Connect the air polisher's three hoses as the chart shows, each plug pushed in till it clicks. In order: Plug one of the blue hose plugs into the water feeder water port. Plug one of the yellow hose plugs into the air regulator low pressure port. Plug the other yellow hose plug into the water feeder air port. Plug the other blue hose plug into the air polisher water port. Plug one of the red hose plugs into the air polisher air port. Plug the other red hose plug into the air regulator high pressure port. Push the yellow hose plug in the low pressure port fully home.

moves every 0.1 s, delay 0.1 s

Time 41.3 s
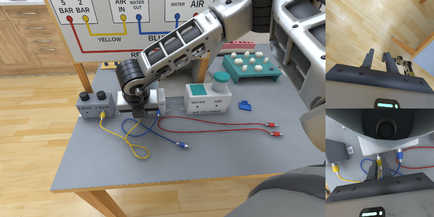C546 R483601339498594533600500506013e547515330 L367570272495599509589500545033e375522196 E473546

R499500515
R499500515502501500500
R499500514
R499500506
R500500502
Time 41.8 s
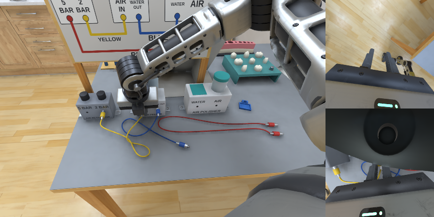C546 R483600341498595533600500506013e547515330 L367570272495599509589500545033e375522196 E473546

R500500500
R500499498
hold
hold
R500499498500500500520
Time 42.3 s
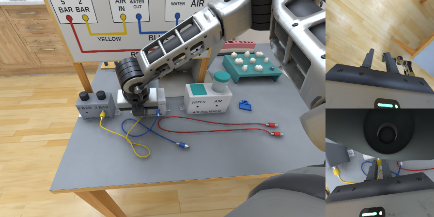C547 R483600341498594534600500506013e547514329 L367570272495600509589500545033e376522195 E473546

hold
hold
hold
R501495497
R502486491500501500500
